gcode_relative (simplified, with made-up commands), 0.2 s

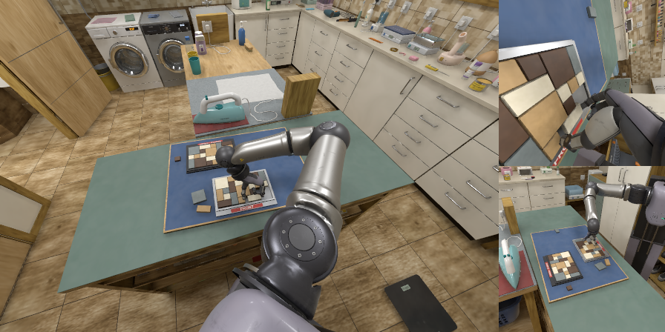R 252 -339 39, -21 36 -91, -69 -71 -13, 39, tips 13 4 105, 12 75 105, 5 36 62, -8 34 55. Base. Head -57 52. Camera 91 -65 632, 34 -51 -79, -84 -55 0

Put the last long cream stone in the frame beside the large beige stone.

G91 G1 X5.0 Y5.1 Z0.5 A0.0 B0.0 C0.0 S39.2
